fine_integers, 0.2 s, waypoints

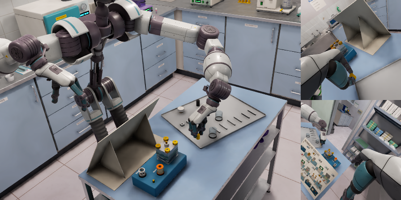R 447 -498 466, -1 1 -100, 94 35 0, 119, tips 21 -14 152, 30 130 154, 6 130 155. L 680 16 91, 0 0 -100, 25 97 0, 4, tips 21 -41 153, 24 -75 155, 9 -54 83. Base. Camera 1390 -997 1075, -60 60 -53, 74 67 -8
44714,-49806,46581,-17864,-25738,-54,11900,2133,-1359,15191,2993,12962,15359,577,13029,15451,68029,1585,9086,-3965,-31138,23,354,2142,-4073,15289,2371,-7528,15502,861,-5407,8309,0,0,0

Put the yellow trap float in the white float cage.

44722,-49887,46470,-17859,-25729,-56,11900,2124,-1353,15192,2996,12954,15362,572,13023,15453,67442,-2168,12386,-3983,-31096,3,17,2239,-4690,15128,2474,-6836,15316,859,-5507,8071,-2,9,2
